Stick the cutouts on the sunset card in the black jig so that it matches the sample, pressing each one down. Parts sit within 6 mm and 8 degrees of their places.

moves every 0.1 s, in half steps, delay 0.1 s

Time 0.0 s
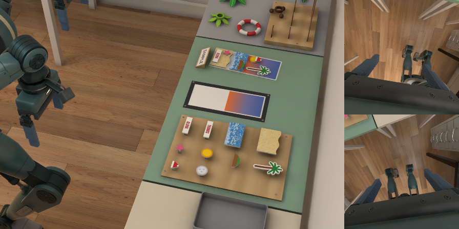C548 R425747468499600500468500405110e368706421 L431741561500600500467500406110e394707622

hold
B504501497
B514503488
B528507476
B541509464
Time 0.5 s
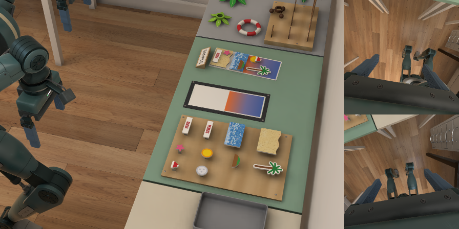C548 R425747467500600500467500406110e369706420 L433741560500600500466500406110e397707621

B552511456
B559512450
B563514447
B562513446
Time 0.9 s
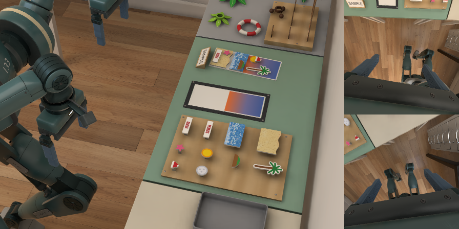C548 R441747451499600500454500411110e377706414 L462741543500600500453500412110e429707611

B559512449
B551511456
B541509465
B528506476
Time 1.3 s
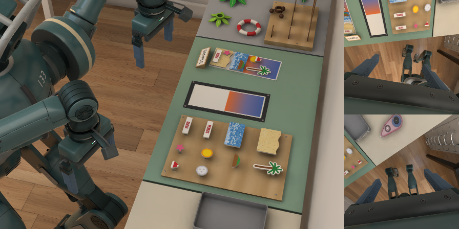C548 R453747435499600500443500418110e385706406 L486741523500600501442501418110e466707592

B514503487
hold
hold
hold
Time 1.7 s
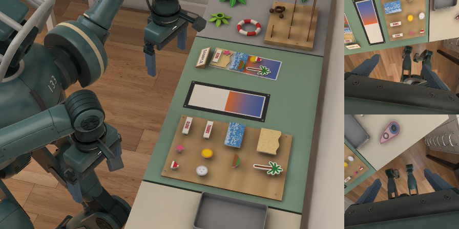C548 R457747429499600500439500421110e388706403 L493741515500600501438501421110e477707585

hold
hold
hold
L510508499500496500488
L523518495500492500500
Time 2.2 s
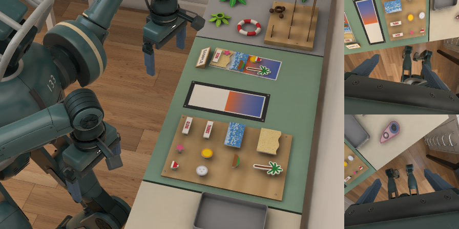C548 R456747429499600500439500421110e388706403 L493741516500600500438500421110e476707586

L544532491500488500500
L560544487500488500500
L571558484500490500500
L577568484500490500500
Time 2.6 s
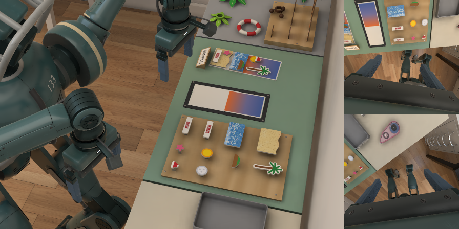C548 R456747429499600500439500421110e388706403 L501747514500600501444500417098e480708583

L577576484500490500500
L577582484500490500500
L578586483500490497500
L579588484500488497500
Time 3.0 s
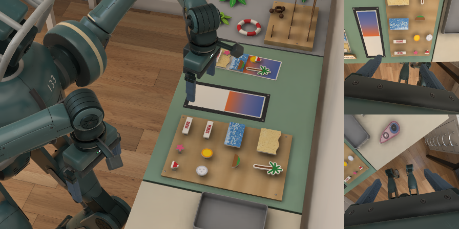C548 R456747429499600500439500421110e388706403 L516762510499600501450500413098e487711578

L578588483499488499500
L578584483499490499500
L578578483499490499500
L578572483501490499500
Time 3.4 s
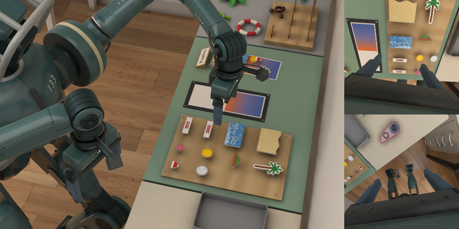C548 R456747429499600500439500421110e388706403 L533780507499600500458500409098e495716570

L578562483501490499500
L577552481499490499500
L574536481499488499500
L567522482499488499500
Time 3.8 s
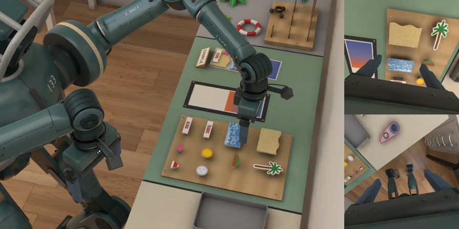C548 R456747429499600500439500421110e388706403 L547792504499600501464501407098e502723559

L551510486499490499500
L531504492499490499500
L516500496
L506498497
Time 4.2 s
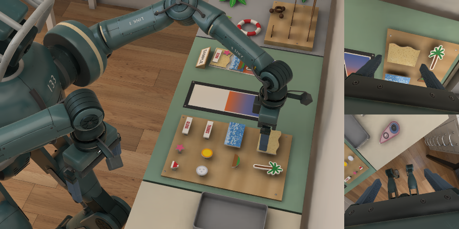C548 R456747429499600500439500421110e388706403 L560797501499600500472500404098e505728550

hold
hold
L503510497500500500494
L504520496
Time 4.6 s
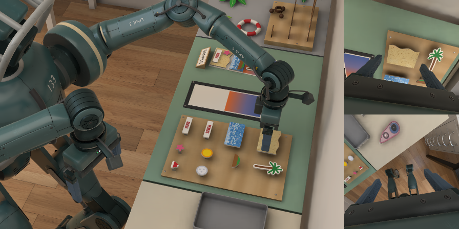C548 R456747429499600500439500421110e388706403 L560797501500600500473500404098e506728549

L503526497
L501524499499500501500
L501518499
L501512499
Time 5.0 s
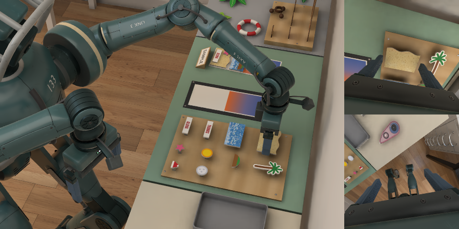C548 R456747429499600500439500421110e388706403 L561802500499600500473499404092e507730548

L500506500
hold
hold
L500500500500500500487
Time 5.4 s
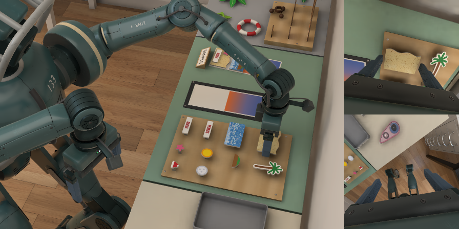C548 R456747429499600500439500421110e388706403 L561803500499600499473499404092e507731548

hold
hold
hold
hold
L500494500
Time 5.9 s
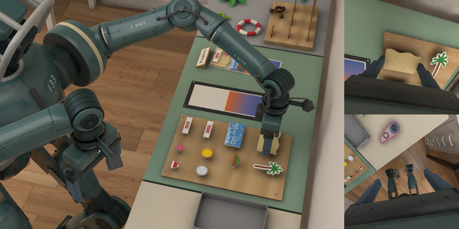C548 R456747429499600500439500421110e388706403 L561803500499600499473499404082e507731548

L497486503
L486478514
L474478531
L458478552
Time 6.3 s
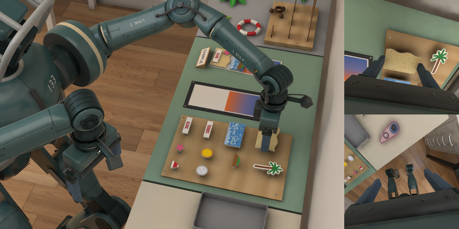C548 R456747429499600500439500421110e388706403 L559800502499600499473499404082e506729550

L441480569
L431486578501500501500
L430492580
L430498583e461516608
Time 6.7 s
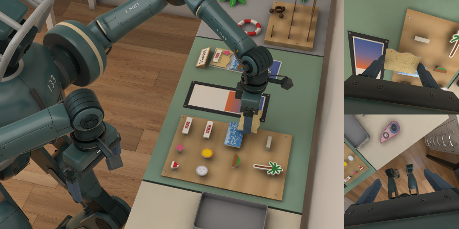C548 R456747429499600500439500421110e388706403 L549796514500600499473499404082e500724568

L430500583
L430506583
L433512580
L447514560
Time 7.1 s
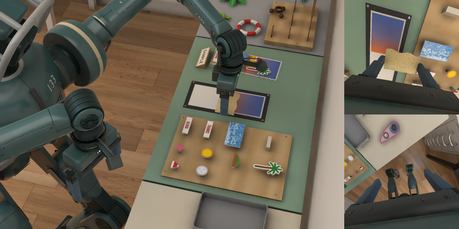C548 R456747429499600500439500421110e388706403 L533797532500600499473499404082e491730590

L464514541e480576548
L474512531e488598537
Re500498500 L476514527e497648523
L477514525
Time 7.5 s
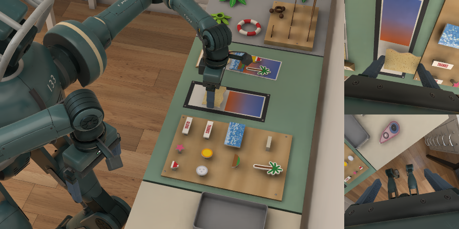C548 R456747429499600500439500421110e388706403 L526799541500600500472500404082e486748603

L476516527
L470520535e472594502
L466528542e457562516
L476528532e464532518
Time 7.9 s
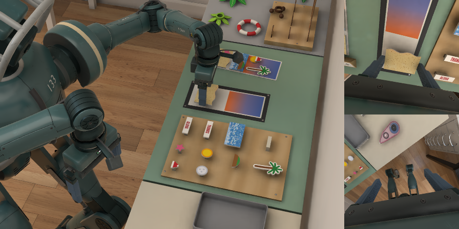C548 R456747429499600500439500421110e388706403 L520803547500600500473500404082e483777603

L488518517e480510511
L497508503e494498506
hold
L500500500
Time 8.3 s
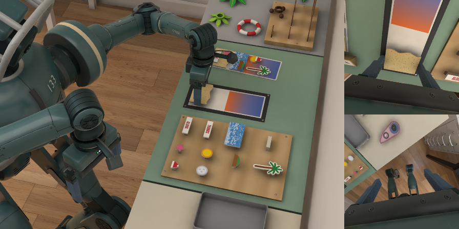C548 R456747429499600500439500421110e388706403 L518807550500600500473500404082e478781606

hold
L500502500
L501508499
L501512499500498500500e496490507
L500510500e496488507
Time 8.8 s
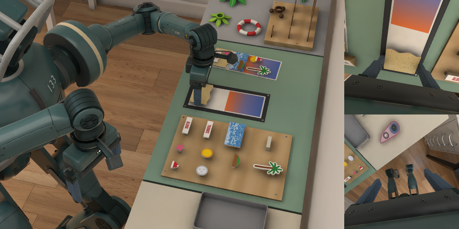C548 R456747429499600500439500421110e388706403 L518807550500600500473500404082e478781606

L499506499500500500510e497490506
L499504499500500500506
hold
L500500500
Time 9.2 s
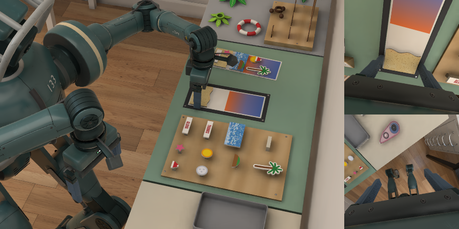C548 R456747429499600500439500421110e388706403 L518809549500600500473500404088e477779607

L500498500
L500492500
L501488499e503484503
L501490499
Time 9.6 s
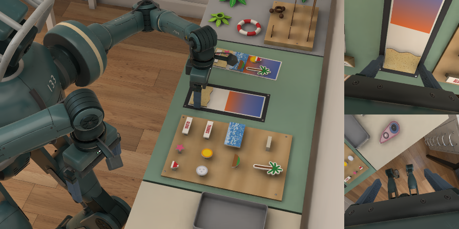C548 R456747429499600500439500421110e388706403 L518808550500600500474500404088e477779607

hold
hold
L500500500500500500470
hold
hold
